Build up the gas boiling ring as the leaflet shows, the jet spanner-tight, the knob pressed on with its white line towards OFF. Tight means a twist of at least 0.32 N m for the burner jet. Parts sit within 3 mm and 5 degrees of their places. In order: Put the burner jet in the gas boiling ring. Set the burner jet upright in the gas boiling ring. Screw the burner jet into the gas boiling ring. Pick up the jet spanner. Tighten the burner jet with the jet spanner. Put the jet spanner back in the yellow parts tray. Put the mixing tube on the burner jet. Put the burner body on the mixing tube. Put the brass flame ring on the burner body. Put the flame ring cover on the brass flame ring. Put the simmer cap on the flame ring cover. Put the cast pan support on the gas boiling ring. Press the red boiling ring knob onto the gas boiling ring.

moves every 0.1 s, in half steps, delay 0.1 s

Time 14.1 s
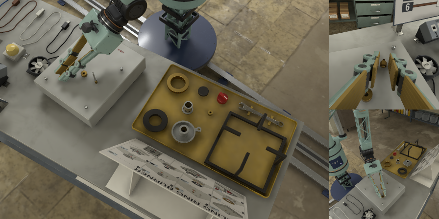C565 R416736393430559460450500587015e476568428

hold
hold
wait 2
R500486500
R502474498500500498500
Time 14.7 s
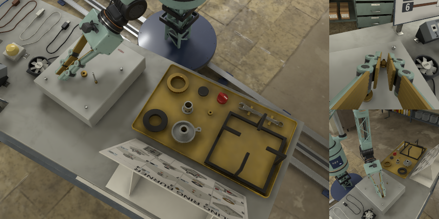C565 R417736393430559460450500587013e476568428

R509468498502500490500
R513472495504498481500
R513482497508496467500
R511490498510494457500
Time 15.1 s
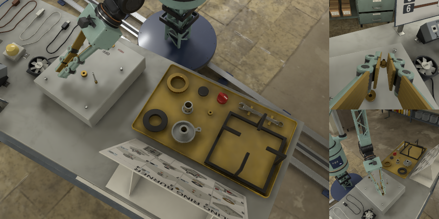C565 R419730393435565461450503587013e478559435

R509494498511490453500
R509494498513488454500
R509494498515486454500
R509496496516484457500
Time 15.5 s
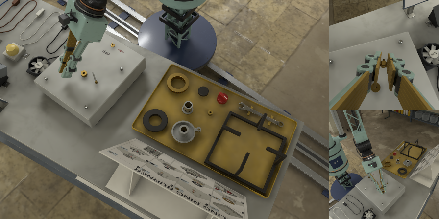C565 R421729392458584465448510585013e473546451

R507496497518484459500
R505494497519482461500
R507492495523480464500
R509488488524478467500
